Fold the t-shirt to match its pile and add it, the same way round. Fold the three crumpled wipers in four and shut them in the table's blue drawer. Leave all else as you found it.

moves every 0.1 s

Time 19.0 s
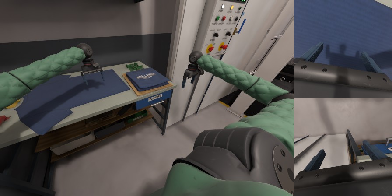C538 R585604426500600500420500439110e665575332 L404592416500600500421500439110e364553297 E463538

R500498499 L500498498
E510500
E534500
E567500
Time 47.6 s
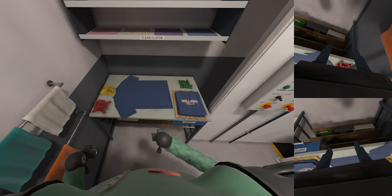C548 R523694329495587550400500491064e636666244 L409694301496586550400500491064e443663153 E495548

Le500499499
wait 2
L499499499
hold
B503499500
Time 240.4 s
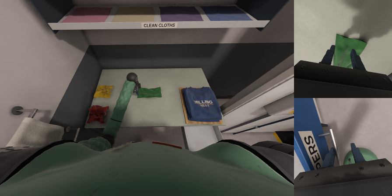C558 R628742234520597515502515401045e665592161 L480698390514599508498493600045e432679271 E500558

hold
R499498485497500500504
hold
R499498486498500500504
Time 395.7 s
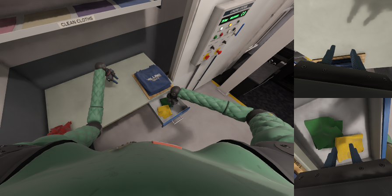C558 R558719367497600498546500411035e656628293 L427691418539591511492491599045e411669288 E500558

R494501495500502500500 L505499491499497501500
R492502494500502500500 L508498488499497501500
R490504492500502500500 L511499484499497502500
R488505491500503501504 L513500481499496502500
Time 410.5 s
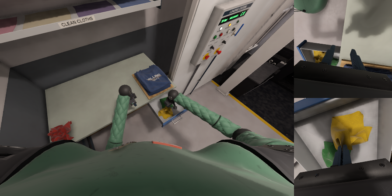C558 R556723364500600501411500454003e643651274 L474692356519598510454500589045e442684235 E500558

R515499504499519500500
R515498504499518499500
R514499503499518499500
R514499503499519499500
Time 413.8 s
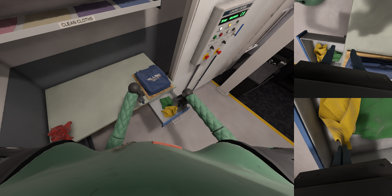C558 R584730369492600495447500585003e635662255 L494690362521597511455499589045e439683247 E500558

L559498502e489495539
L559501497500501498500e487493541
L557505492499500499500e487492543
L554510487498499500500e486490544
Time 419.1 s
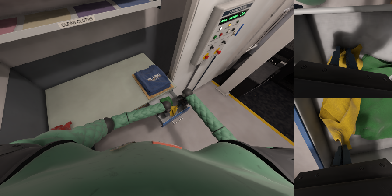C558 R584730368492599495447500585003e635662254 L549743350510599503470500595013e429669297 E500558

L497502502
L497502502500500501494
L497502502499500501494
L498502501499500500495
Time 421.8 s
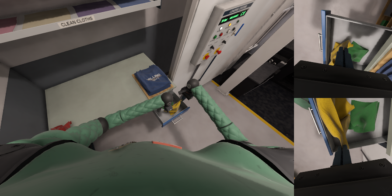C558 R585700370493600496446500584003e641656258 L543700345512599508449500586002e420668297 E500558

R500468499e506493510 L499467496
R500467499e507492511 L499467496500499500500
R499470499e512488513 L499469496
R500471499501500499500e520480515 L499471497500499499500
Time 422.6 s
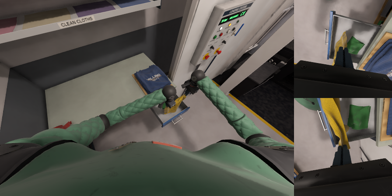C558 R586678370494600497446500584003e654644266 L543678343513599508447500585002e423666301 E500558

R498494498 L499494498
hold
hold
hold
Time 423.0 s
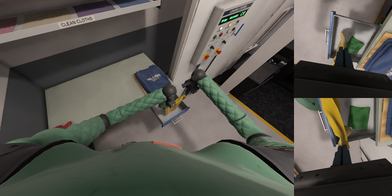C558 R586677370494600496446500584003e654643266 L543677343513599508447500585002e423665302 E500558

hold
hold
hold
hold
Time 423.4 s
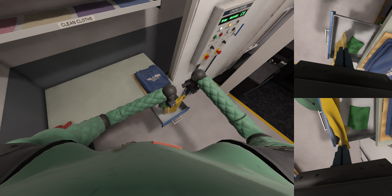C558 R586677370494600496446500584003e654643266 L543677343513599508447500585002e423665302 E500558

R499498499
hold
hold
hold
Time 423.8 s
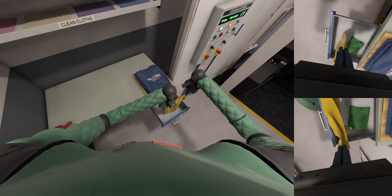C558 R586677370494600496446500584003e654643266 L543677343513599508447500585002e423665302 E500558

hold
hold
hold
hold
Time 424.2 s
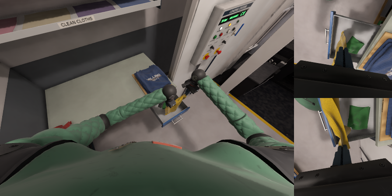C558 R586677370494600496446500584003e654643266 L543677343513599508447500585002e423665302 E500558

hold
hold
hold
hold
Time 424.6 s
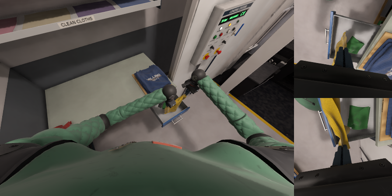C558 R586677370494600496446500584003e654643266 L543677343513599508447500585002e423665302 E500558

hold
hold
hold
hold
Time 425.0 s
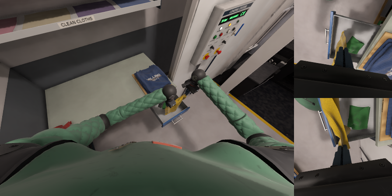C558 R586677370494600496446500584003e654643266 L543677343513599508447500585002e423665302 E500558

hold
hold
hold
hold
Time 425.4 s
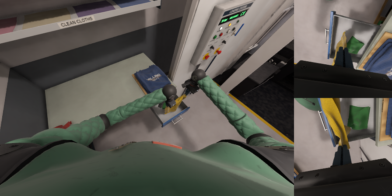C558 R586677370494600496446500584003e654643266 L543677343513599508447500585002e423665302 E500558

hold
hold
hold
hold
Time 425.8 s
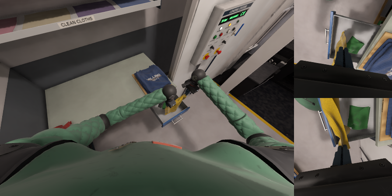C558 R586677370494600496446500584003e654643266 L543677343513599508447500585002e423665302 E500558

hold
hold
hold
hold
hold
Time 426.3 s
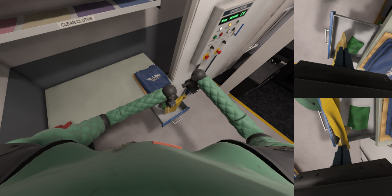C558 R586677370494600496446500584003e654643266 L543677343513599508447500585002e423665302 E500558

hold
hold
hold
R500500499
R500501498500501499500 L499500498
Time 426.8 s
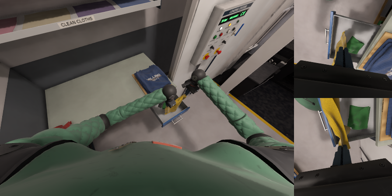C558 R586678370494600496446500584003e654643266 L543677343513599508447500585002e423665302 E500558

R500504497501501499500 L499501496500499501500
R500506496501500499500 L498501495499499501500
R501508495501500499500 L498501494499500501500
R502509495501500498500 L498502493499500502500
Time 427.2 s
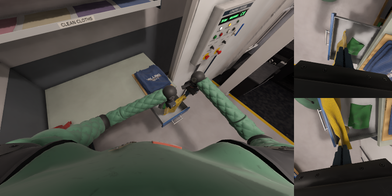C558 R586681368496600497447500585003e655643264 L543678341511599507447500584002e423666301 E500558

R501509495 L498502493499500502500
R501509496501500499500 L499502493499500502500
R501508496501500499500 L498502494
R501507496501500498500 L498502495499500501500
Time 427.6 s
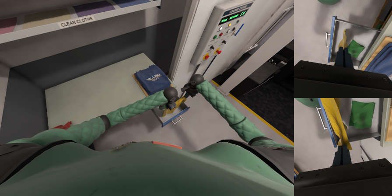C558 R587685367497600499447500585003e655644262 L542680339509599506447500585002e424666300 E500558

R501504497 L498501496499500501500
R500502498 L499500497499500501500
L499499498
R499499499
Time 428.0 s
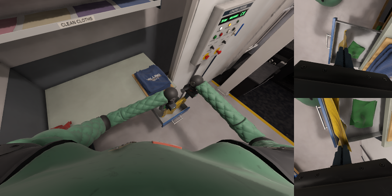C558 R588687367498600499447500585003e655644261 L542680338507600504447500585002e424667300 E500558

hold
hold
hold
hold
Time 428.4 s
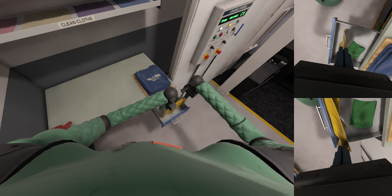C558 R588687367498600499447500585003e655644261 L542680338507600504447500585002e424667300 E500558

hold
hold
hold
hold
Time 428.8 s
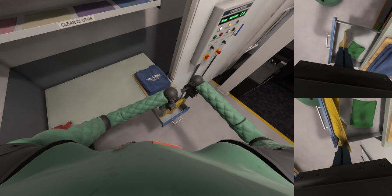C558 R588687367498600499447500585003e655644261 L542680338507600504447500585002e424667300 E500558

hold
hold
hold
hold
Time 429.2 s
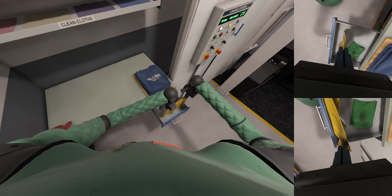C558 R588687367498600499447500585003e655644261 L542680338507600504447500585002e424667300 E500558

hold
hold
hold
hold
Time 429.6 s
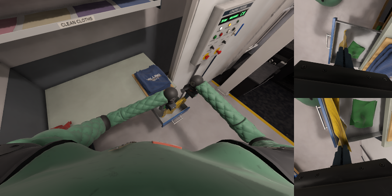C558 R588687367498600499447500585003e655644261 L542680338507600504447500585002e424667300 E500558

hold
hold
R501500497 L500499497
R502501494 L502501494
R505502491501500499500 L503502490500500501500
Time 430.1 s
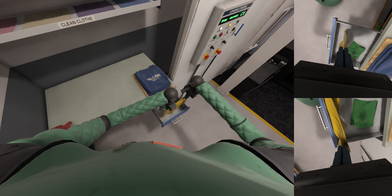C558 R588687366498600499447500585003e656643260 L543681337507600504447500585002e425667300 E500558

R506503489 L504504488
R507504488 L505505487
R507505488500500499500 L505506487
R505505491 L504505490
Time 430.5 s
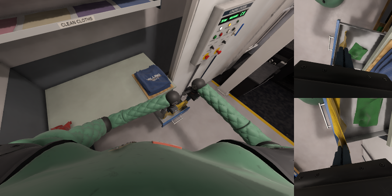C558 R591689362499600500447500584003e659642255 L545683333506600504447500585002e426668298 E500558

R503506493 L502505493499500500500
R501505496 L501505496
R500504499 L500504498
R498503500 L499504499
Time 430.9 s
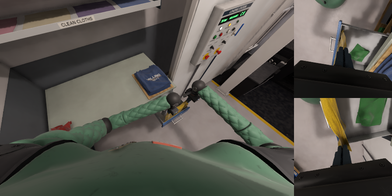C558 R592692360500600500446500584003e659641253 L546686331506600503447501585002e427669296 E500558

R498504501 L497504501
R495503505 L495504505
R492503510 L492503510
R489503515 L489504515
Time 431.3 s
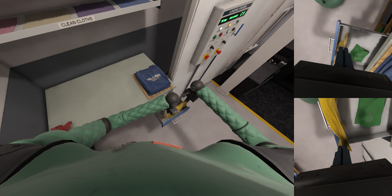C558 R591694362500600500446500584003e657643256 L545688333506600503447501585002e425669297 E500558

R488505518 L487505519
R487507518 L487507518
R487509517 L488509516
R489511517 L488512516
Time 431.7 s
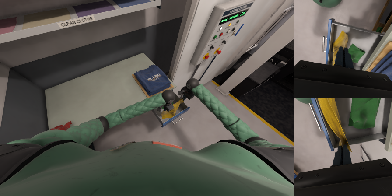C558 R586697369500600499446501584003e651648262 L540691340506600503447501585002e421667298 E500558

R489514516 L488514517
R489515516 L488516517
R488517517 L488517517
R488519517 L488518517e493495506
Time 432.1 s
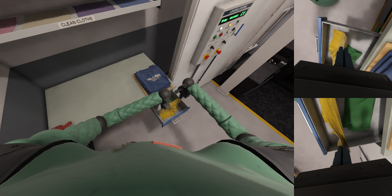C558 R582705378500600499446500584003e644652268 L535699348506600503447501585002e417666299 E500558

R488519517 L488520517
R489518516 L489519516501500500500
R488518516 L489519515
R489517514e484506517 L489517515
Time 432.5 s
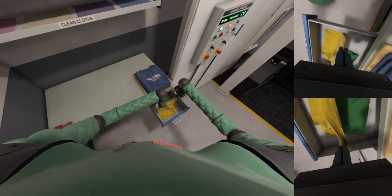C558 R577714385500600499446500584003e637655273 L531707355506600504447500585002e414665299 E500558

R490516513e485505516 L490516514
R492514513e486504515 L491514512
R492512512 L491513511
R492510510 L492511510
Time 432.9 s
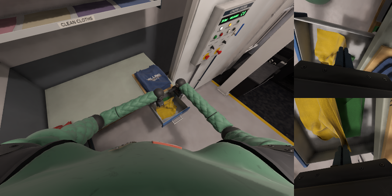C558 R574720390500600499446500584003e632657278 L527714361506600504447500585002e412664300 E500558

R493509509 L493509509
R495506507 L495507506
R496504504 L496504504
R498501501
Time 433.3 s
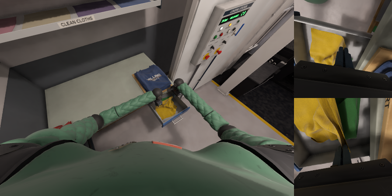C558 R572724394500600500446500584003e629658281 L525718364506600504447500585002e412664300 E500558

L498499500
L499499499
hold
L500498499
R500495497 L501495497
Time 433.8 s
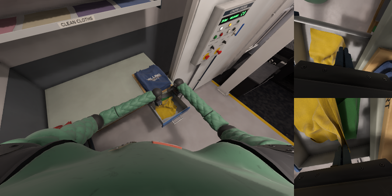C558 R571724394500600500446500584003e628658281 L525718364506600504447500585002e412664300 E500558

R502490494501501499500 L502490495501500499500
R504483490 L504484491501500498500
R506477487501500499500 L506478487502500497500
R507472485501500498500 L508474484502500497500
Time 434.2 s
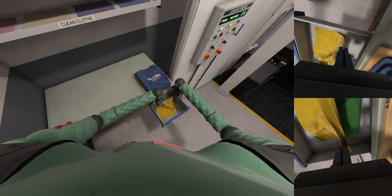C558 R573718390501600501447500585003e632657278 L527712361508599505447500585002e411664299 E500558

R509470484 L509471483502499497500
R508470483500500499500 L509470484501500497500
R508470484 L509471484501500497500
R508470485e515490495 L508471485502500498500
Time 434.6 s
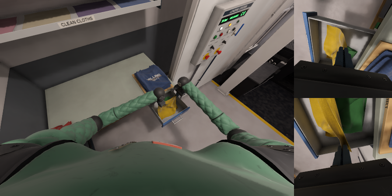C558 R577708385503600502447500585003e639654273 L530702356512599507447500585002e411665298 E500558

R508471486501500500500e515490496 L508471486502500498500
R508470485 L508469486502500498500
R507469484 L508469486502500498500
R508467485501500501500 L507467485503500499500
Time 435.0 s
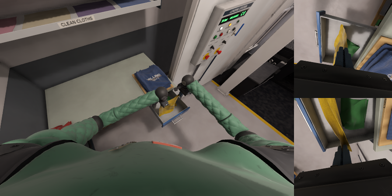C558 R580694378502600503446499584003e646650270 L535688349515598511447499585002e412665298 E500558

R507467486 L507468485503500499500
R508468485501501501500 L508469485503500499500
R508471485 L508472485502500499500
R509475484502500500500 L509475484502500499500
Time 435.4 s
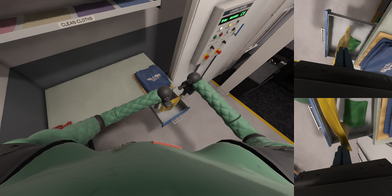C558 R584682373501600505447496585003e652646266 L538676344517597515447496585002e416665300 E500558

R508478484 L509478483503500499500
R509482483501500501500 L509481483503500499500
R509483483 L509484482502500499500
R510485481501500501500e516486486 L510485481502500498500
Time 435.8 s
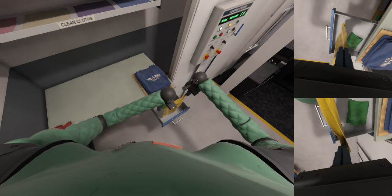C558 R588674366500600507447494585003e658641260 L542668337518597518447494584002e420666300 E500558

R509486481 L510487481503500498500
R511488481501500501500 L510488481503500498500
R510490482501500501500 L509490482502500499500
R509492482 L509492483502500499500
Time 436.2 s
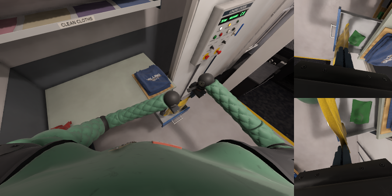C558 R593670359498600508447492584003e665635253 L547664330520595522447492584002e424667299 E500558

R508494483501500500500 L509494483502500499500
R508497485 L508498484
R508500485 L508500484
R509502484 L508502484
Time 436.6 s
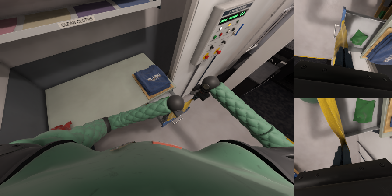C558 R596669353498600509447491584003e669631246 L550663324521595523447491584002e428669298 E500558

R508503484 L508503484
R508504484 L508504485e508502498
R508504486 L507505486
R506504487 L507504488
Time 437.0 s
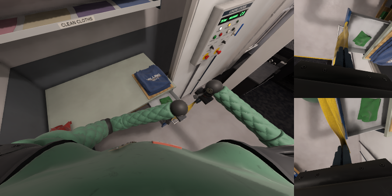C558 R600671347498600509447491584003e673626239 L554665318521595523447491584002e431670296 E500558

R505504489 L505504489
R504502492 L503502491
R502501495 L502501494
L501500497
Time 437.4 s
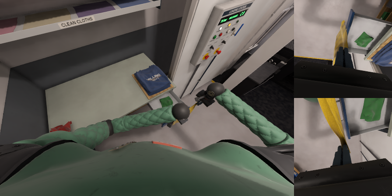C558 R602673344498600509447491584003e674624235 L556667315521595523447491584002e432671294 E500558

R499499498
hold
hold
hold
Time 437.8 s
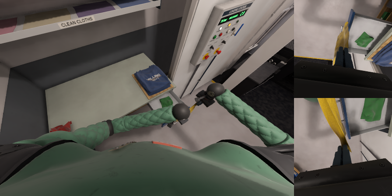C558 R602673343498600509447491584003e674624235 L556667314521595523447491584002e432671294 E500558

hold
R499498499
hold
hold
